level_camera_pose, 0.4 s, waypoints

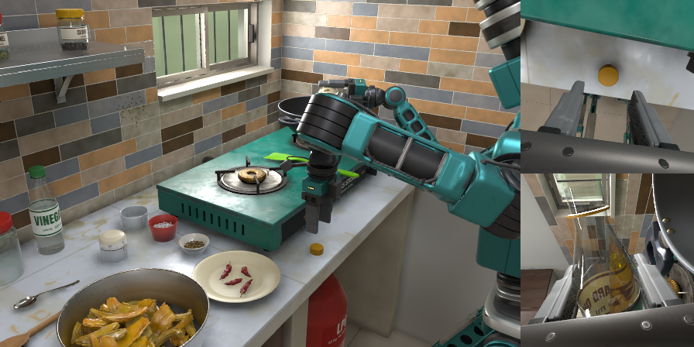R 187 328 1384, -100 0 9, 1 99 15, 63. L 145 543 998, 0 100 0, 57 0 82, 54. Camera 1428, 0 39 92, 100 -1 0
R547582596400500509501599515063 L536636500500600500557500582054

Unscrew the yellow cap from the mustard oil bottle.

R547579598400500509500600504061
